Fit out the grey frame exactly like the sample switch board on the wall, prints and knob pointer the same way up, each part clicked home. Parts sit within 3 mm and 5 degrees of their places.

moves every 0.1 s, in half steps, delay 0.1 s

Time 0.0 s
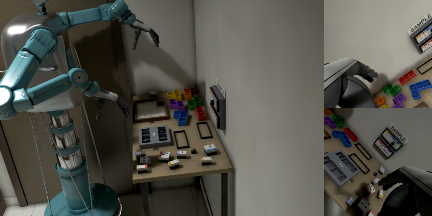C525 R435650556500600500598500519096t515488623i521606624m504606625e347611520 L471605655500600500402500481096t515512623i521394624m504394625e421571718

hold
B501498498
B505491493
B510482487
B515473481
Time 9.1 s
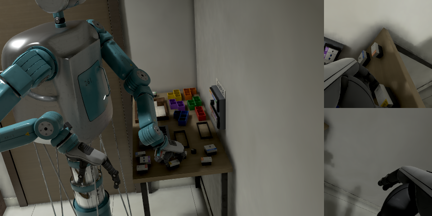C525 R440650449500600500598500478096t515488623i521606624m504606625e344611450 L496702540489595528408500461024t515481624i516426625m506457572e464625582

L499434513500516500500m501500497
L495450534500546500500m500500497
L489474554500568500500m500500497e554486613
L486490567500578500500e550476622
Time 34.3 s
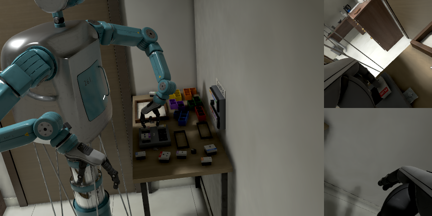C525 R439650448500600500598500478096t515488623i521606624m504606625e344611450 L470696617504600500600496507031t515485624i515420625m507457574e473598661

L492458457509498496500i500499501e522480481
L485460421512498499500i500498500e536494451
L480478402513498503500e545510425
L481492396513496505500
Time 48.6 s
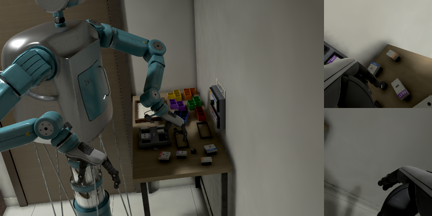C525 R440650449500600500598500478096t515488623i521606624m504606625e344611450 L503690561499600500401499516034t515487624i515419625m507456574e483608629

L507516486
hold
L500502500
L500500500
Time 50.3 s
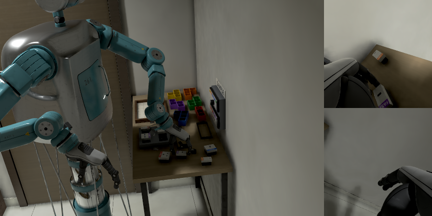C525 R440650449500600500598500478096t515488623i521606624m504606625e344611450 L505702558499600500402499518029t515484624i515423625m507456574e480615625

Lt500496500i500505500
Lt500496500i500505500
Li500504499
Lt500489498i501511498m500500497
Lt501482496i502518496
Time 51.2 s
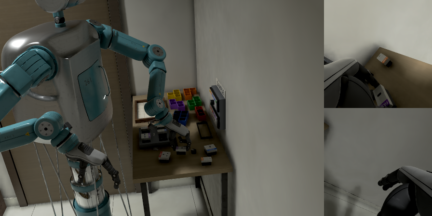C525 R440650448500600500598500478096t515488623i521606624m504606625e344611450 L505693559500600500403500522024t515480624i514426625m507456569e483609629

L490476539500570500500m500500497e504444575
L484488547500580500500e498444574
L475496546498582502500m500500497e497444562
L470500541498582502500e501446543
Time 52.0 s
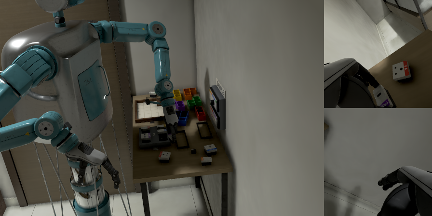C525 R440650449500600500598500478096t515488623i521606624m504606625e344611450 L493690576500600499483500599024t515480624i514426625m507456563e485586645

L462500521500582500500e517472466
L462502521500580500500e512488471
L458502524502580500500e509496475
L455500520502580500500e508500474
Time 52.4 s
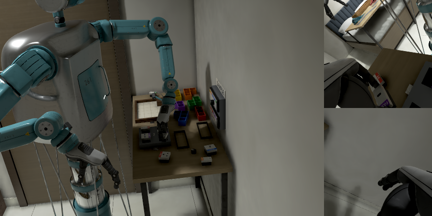C525 R440650449500600500598500478096t515488623i521606624m504606625e344611450 L484690581500600499543501590024t515480624i514426625m507456563e488583639

L452500517502582500500e505508478
L451500517500582500500e503518485
L447500518500582500500e500524490
L441502519500582500500e498526492
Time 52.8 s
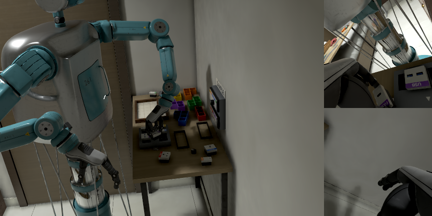C525 R440650449500600500598500478096t515488623i521606624m504606625e344611450 L473690585500600499587501549024t515480624i514426625m507456563e489586636

L447504518502572500500e498528490
L457506511502554500500e498526490
L475506506500534500500e498518492
L488504503500516500500
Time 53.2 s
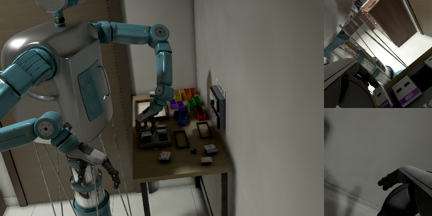C525 R440650449500600500598500478096t515488623i521606624m504606625e344611450 L464691588500600500600500509024t515480624i514426625m507456563e488591634

hold
hold
L503502503
L503508505500500500500e495512507
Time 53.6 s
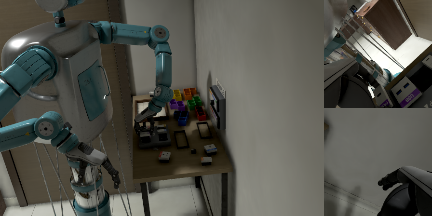C525 R440650449500600500598500478096t515488623i521606624m504606625e344611450 L464691588500600500600500507024t515480624i514426625m507456563e488591633

L501518504e490526510
L500524502e488534509
L500522500e489530507
L500518500e493522504
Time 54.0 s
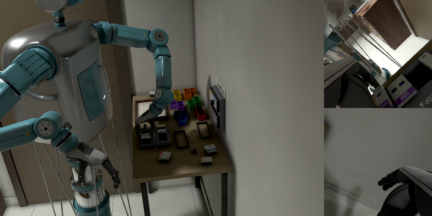C525 R440650449500600500598500478096t515488623i521606624m504606625e344611450 L464695588500600500600500507024t515480624i514426625m507456563e486597635

L500516500t500480495m500499499e496516499
L500518500e497514497
Le497510497
hold
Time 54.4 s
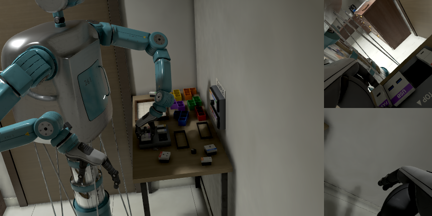C525 R440650449500600500598500478096t515488623i521606624m504606625e344611450 L464698588500600500600500507025t514481624i514427625m507455562e485600635

L500504500
hold
Lt501485497i503515497
Lt500495499i501505499
Lt500501500i500499500
Lt500501500i499499500
Lt500502500i500499500
Lt500502500i500498500
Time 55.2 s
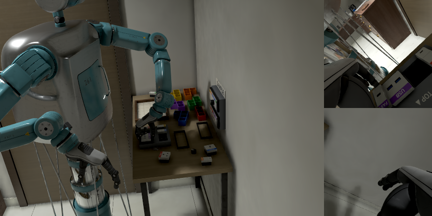C525 R440650449500600500598500478096t515488623i521606624m504606625e344611450 L464699588500600500600500507029t514483624i514424625m507455562e485600635

Lt500502500i500498500
hold
L500496500m500501505
L504478499502500498500t501501500m500501506
L512464499501500496500i501499500m500500506
L532474497501500494500m500500506
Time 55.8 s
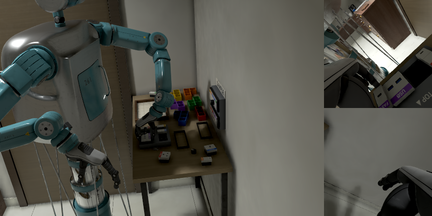C525 R440650449500600500598500478096t515488623i521606624m504606625e344611450 L465696588501600500600499507030t514485624i514422625m507456567e486597636

L546494496499500494500m500500505
L534510497499500496500m500501504
L512520499
L504528501m500500502
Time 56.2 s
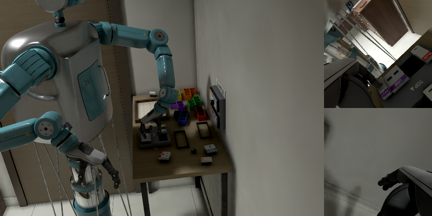C525 R440650449500600500598500478096t515488623i521606624m504606625e344611450 L472694588504600500600496507031t515485624i515421625m507456573e486597635

L507536503
Li500502501
L507530503
Li500502502
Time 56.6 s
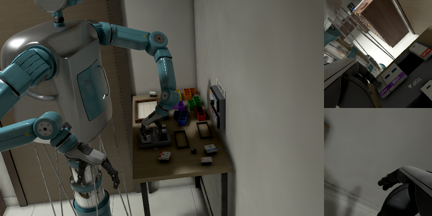C525 R440650449500600500598500478096t515488623i521606624m504606625e344611450 L472696588502600500600498507032t515485624i515420624m507456574e486599634

hold
L505520503t500502500i500500501
L506498501498502490500i500499501
L509474494494504491500i500499501
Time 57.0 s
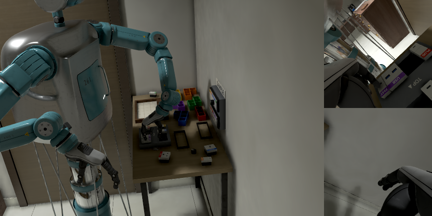C525 R440650449500600500598500478096t515488623i521606624m504606625e344611450 L472696588502600500600498506033t515486624i515420626m507456574e486598635

L517460466487512497500
L527460439480520500500i500500499
L536478420476522503500
L540494413477522505500
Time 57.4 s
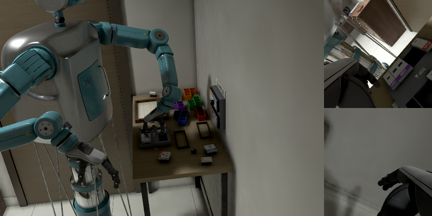C525 R440650449500600500598500478096t515488623i521606624m504606625e344611450 L477689578502599488600497496034t515487624i515420626m507456574e487597630

L540502411479520507500i500499500
L537506416481518506500
L525516439485514505500
L515522466490510502500
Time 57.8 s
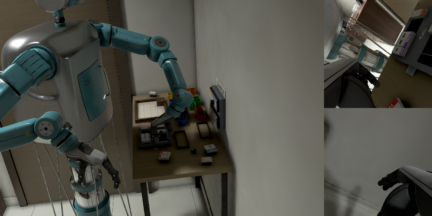C525 R440650449500600500598500478096t515488623i521606624m504606625e344611450 L485689559494596473598501482034t515487624i515419625m507456574e486604614

L507516486
hold
hold
hold
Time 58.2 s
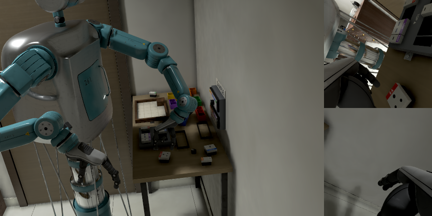C525 R440650449500600500598500478096t515488623i521606624m504606625e344611450 L486692556493595471598501479034t515487624i515419625m507456575e485606611

hold
hold
L498522490
L494542483
L493542487
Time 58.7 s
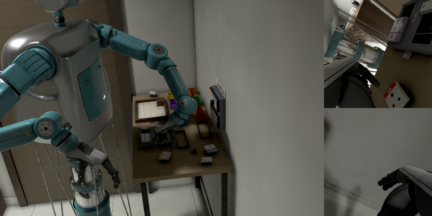C525 R440650449500600500598500478096t515488623i521606624m504606625e344611450 L486697554493595471598501479034t515487624i515419625m507456575e484609608

L499532494
L500522500
L500514500
hold
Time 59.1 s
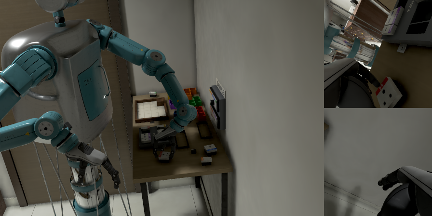C525 R440650449500600500598500478096t515488623i521606624m504606625e344611450 L485702554493595471598501479034t515487624i515419625m507456575e481612605

L500502500
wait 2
Lt500495500i500505500
hold
Li500505500
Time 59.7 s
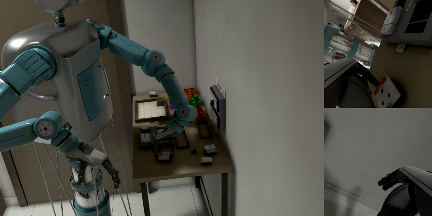C525 R440650449500600500598500478096t515488623i521606624m504606625e344611450 L485702554493595471598501479031t515485624i515421625m507456575e481613604

Lt500496500i500505500
Li500505500
Lt500498500i500503500
Lt501490499i501510498m500500497
Lt501483497i502517496
L500482500t501481496i502519495m500500497
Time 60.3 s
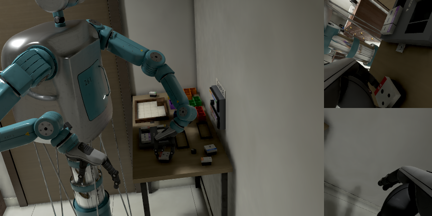C525 R440650449500600500598500478096t515488623i521606624m504606625e344611450 L485702554493595471598501479025t515482624i515426625m507456573e481613604

L500446502t501479495i502520495m500500497
L507436513500484500500m500500497
L515454530500456500500t502480496m500500497
L518476545500432502500m500500497
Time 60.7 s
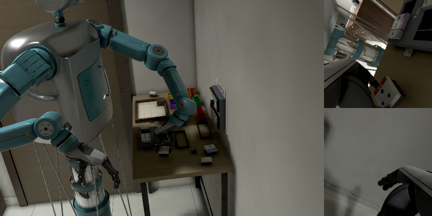C525 R440650448500600500598500478096t515488623i521606624m504606625e344611450 L486692556496596471599500488024t515481624i515427625m507456569e486605617

L518490555498422502500e495478616
L517496558498420500500m500500497
L515498556500420500500
L508500554500420502500m500500497
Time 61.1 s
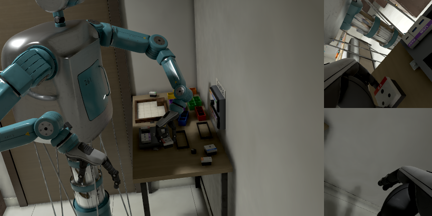C525 R440650449500600500598500478096t515488623i521606624m504606625e344611450 L491690567513596473590500544024t515481624i514427625m507456566e483600641

L503500552498420502500
L498500548498428500500
L496498538500440500500t501479496m500499499
L494500528500448500500
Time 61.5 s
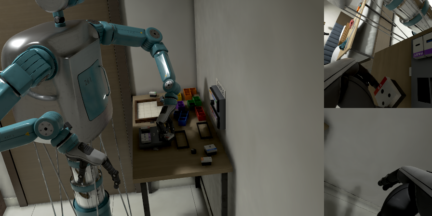C525 R440650449500600500598500478096t515488623i521606624m504606625e344611450 L491690579524596484552501585024t515481624i514427625m507456563e478594655

L493500522498454500500
L494498520498460500500e525452476
L497498521500464500500e510474492
L495502522502466500500e496496509
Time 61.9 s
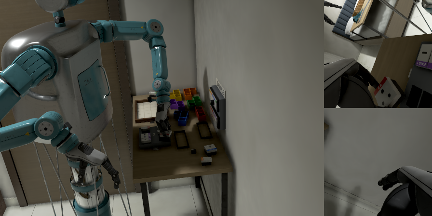C525 R440650449500600500598500478096t515488623i521606624m504606625e344611450 L490690584528596492522502598025t515481624i514427625m507455563e482585653

L492502520502468500500e489504517
L489500523502458500500e484510522
L482500531500440500500e468526540
L475500536500426500500e449550554
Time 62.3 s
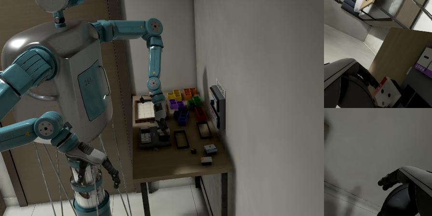C525 R440650449500600500598500478096t515488623i521606624m504606625e344611450 L488690589529596502492501600025t515481624i514427625m507455563e477588658

L470500539500420500500e436566555
L468500540500420500500e434570543
L467500538500420500500t500480495e446566522
L463500537502420500500e469558497
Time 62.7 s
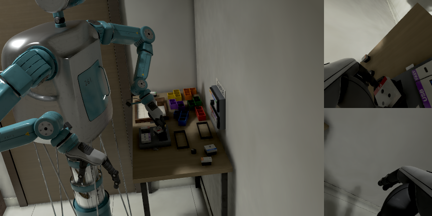C525 R440650449500600500598500478096t515488623i521606624m504606625e344611450 L481690598522596518437500578025t515481624i514427625m507455563e465602667

L456500534502420500500e484556481
L452500533502420498500e488556474
L446500534502418498500e484558473
L449502530500428498500e482552475
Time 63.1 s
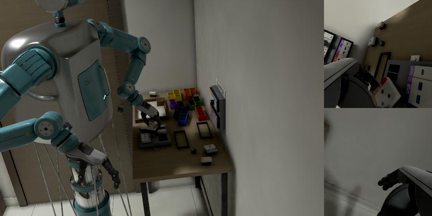C525 R440650449500600500598500478096t515488623i521606624m504606625e344611450 L471690606508596528404499529025t514481624i514427625m507455563e461614663

L460506521502446500500
L476506513502466500500
L491504506502484500500
hold
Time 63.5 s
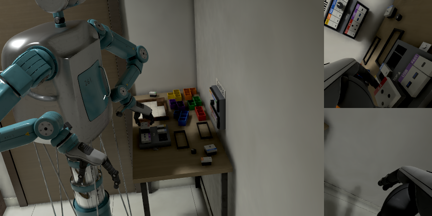C525 R440650449500600500598500478096t515488623i521606624m504606625e344611450 L463691610498595530400500493025t514481624i514427625m507455563e458620660

hold
hold
hold
L500506498494500499500
L500514498489498498500
